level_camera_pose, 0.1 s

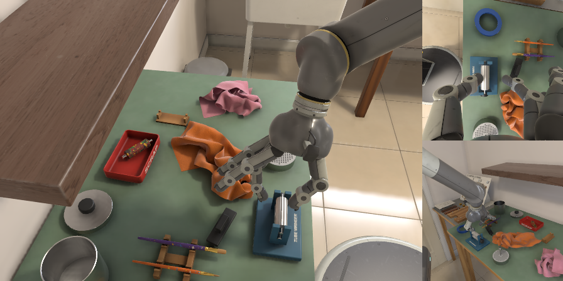R 125 553 370, -22 90 -38, -97 -15 20, 40, tips 0 -33 176, 30 117 163, 0 31 178, -30 118 162. Camera 677, -1 73 68, 100 2 0
R531638343478590462403485520040t500500500i500500500m500500500r500500500

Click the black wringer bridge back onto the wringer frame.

R525636342482594471404490527041t500499500i500507494m500501500r500506495
